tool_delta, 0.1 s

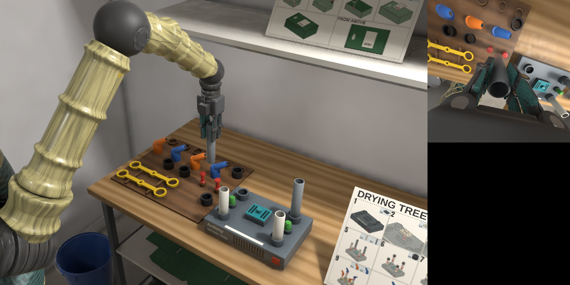R -12 727 1201, 0 100 0, 83 0 -56, 28. Camera 988, 0 54 84, 100 0 0

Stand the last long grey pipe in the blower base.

R486561506499500500489
